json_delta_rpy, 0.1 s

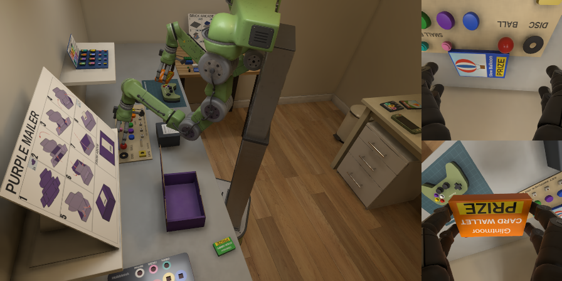R 424 -193 1026, 21 0 -98, 1 100 0, 103, tips 19 -61 148, 18 58 147, -18 58 147, -18 -60 147. L 526 163 893, 31 11 -94, -47 88 -6, 126, tips 18 86 140, 18 -84 140, -18 -84 140, -18 84 140. Base. Camera -41 1024 1767, 10 -73 -68, -97 -23 11

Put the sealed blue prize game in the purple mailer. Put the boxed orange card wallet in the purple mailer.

{"right": {"grip": 0.70}, "left": {"position": {"x": 9.7, "y": -1.7, "z": -12.0}, "rotation": {"roll": -1.7, "pitch": 0.7, "yaw": -0.2}}}
